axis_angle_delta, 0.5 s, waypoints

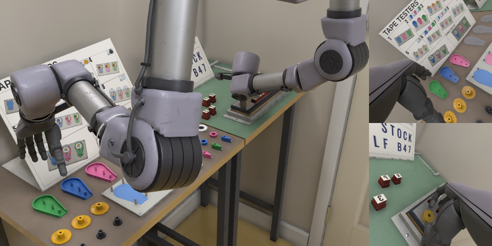R 335 -342 45, 5 -7 -100, 46 -89 9, 20, tips 14 22 109, 23 69 109, 5 44 67, -12 41 59, -27 38 55. L 338 334 167, -19 1 -98, -96 21 19, 96, tips 15 12 123, 26 -105 124, 5 -106 125, -16 -106 122, -40 -102 103. Base. Camera -403 660 708, 61 -60 -51, -71 -71 -2

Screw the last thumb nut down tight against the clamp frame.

right position: 0.2 0.0 0.0; rotation: 0.04 0.08 1.00 52.4; gripper: 1.9; thumb: 0.1 0.1 0.0; index: 0.0 0.1 0.1; middle: 0.0 0.0 0.6; ring: 0.0 -0.2 0.7; little: 0.0 -0.1 0.4
left position: 0.0 0.0 -0.1; rotation: 0.34 -0.83 0.44 0.4
base: 0.0 0.0 0.0
